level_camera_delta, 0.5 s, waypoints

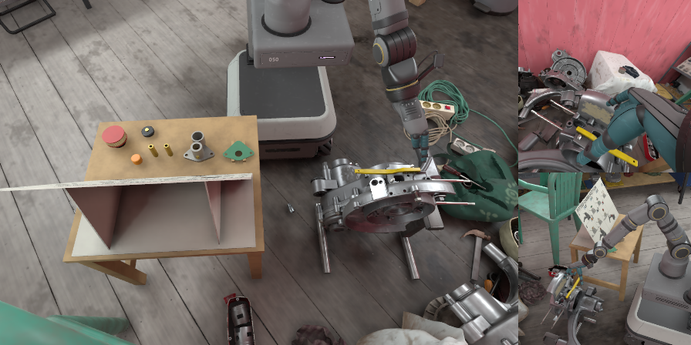R 352 552 385, 44 90 0, 0 0 -100, 61, tips 13 -11 103, 13 89 104, 5 37 63. Base. Camera 1099, -1 88 48, 100 1 0

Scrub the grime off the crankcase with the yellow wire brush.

R501514496500500500486t500510498i500488497m500500500
